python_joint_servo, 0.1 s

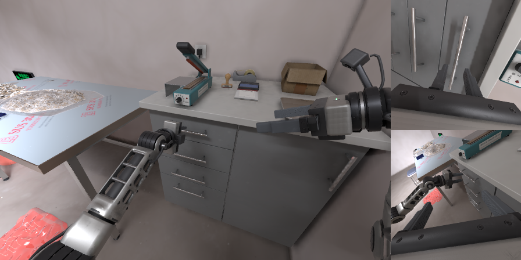R joints 1 45 59 144 -86 95 11, 322 -317 990, 80 41 -43, 40 -91 -11, 110. L joints 49 -15 -41 61 -158 40 89, 611 -198 813, 65 -65 -40, 27 -30 92, 35. Torso joints 254. Camera 122 -37 1149, 77 -35 -53, -41 -91 0
right.servo_j([0.024, 0.783, 1.031, 2.509, -1.496, 1.662, 0.184])
right.gripper.move(0.110)
left.servo_j([0.852, -0.267, -0.715, 1.062, -2.761, 0.705, 1.560])
left.gripper.move(0.035)
torso.move(0.254)

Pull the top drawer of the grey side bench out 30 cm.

right.servo_j([0.025, 0.785, 1.031, 2.508, -1.494, 1.662, 0.186])
left.servo_j([0.857, -0.269, -0.718, 1.047, -2.763, 0.692, 1.584])
